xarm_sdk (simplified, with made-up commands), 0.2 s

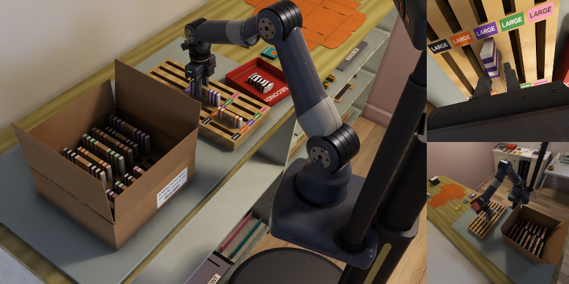R 531 -210 85, -11 2 -99, -24 -97 1, 25. Base. Camera 66 1012 1121, 23 -68 -70, -93 -37 6
arm.set_servo_cartesian([530.7, -209.7, 84.5, 179.6, 6.5, -13.8])
arm.set_gripper_position(195)
base.move(0.0, 0.0, 0.0)

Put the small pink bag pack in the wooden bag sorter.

arm.set_servo_cartesian([530.7, -206.9, 117.8, 179.6, 6.5, -13.8])
